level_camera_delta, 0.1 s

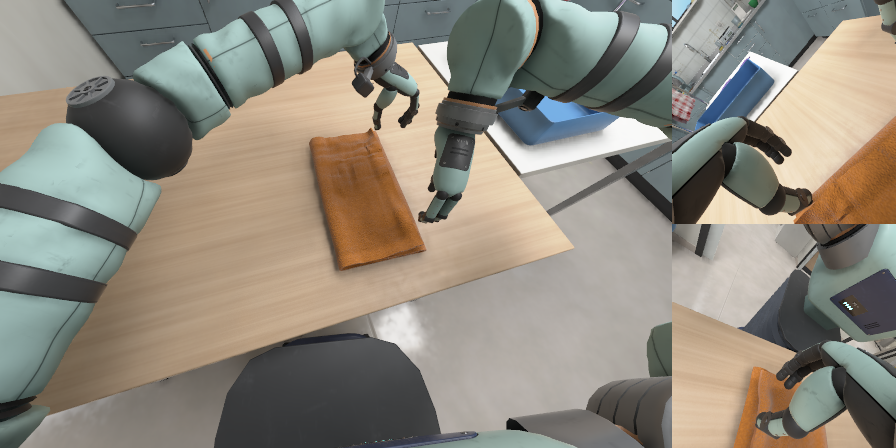R 162 303 194, 3 100 9, -25 10 -96, 39, tips 13 14 104, 18 65 105, 3 65 105. L 118 310 378, -1 100 -1, -97 -1 -24, 40, tips 13 -13 104, 18 -65 105, 4 -66 105. Base. Head -6 46. Camera 392, 3 90 44, 100 -3 0

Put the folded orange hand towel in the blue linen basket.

R498502499498517501501t500500499i500500500m500500500 L497501499500500502501t500500500i500500500m500500500 B500500500 E500499
